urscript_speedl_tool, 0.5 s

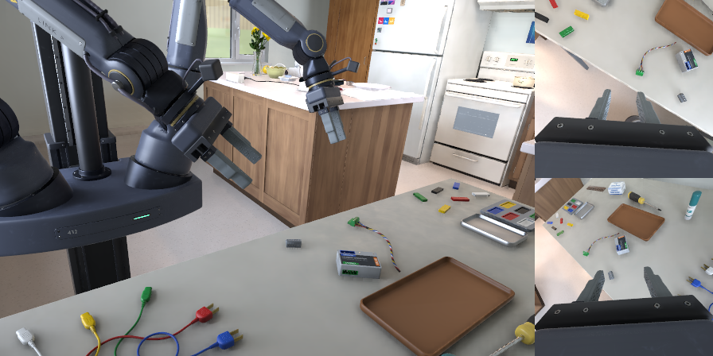R -21 207 554, 75 66 1, -17 21 -96, 66. L 183 228 853, 36 88 -30, -50 -8 -86, 42. Camera 409, 2 38 93, 100 -5 0

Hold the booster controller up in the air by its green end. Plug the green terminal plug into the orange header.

speedl(in_tool([0.020, -0.015, 0.113, -0.02, 0.02, -0.09]), a=5) # right
rq_move(101) # right
speedl(in_tool([0.037, 0.047, 0.085, 0.03, -0.20, 0.06]), a=5) # left
rq_move(157) # left
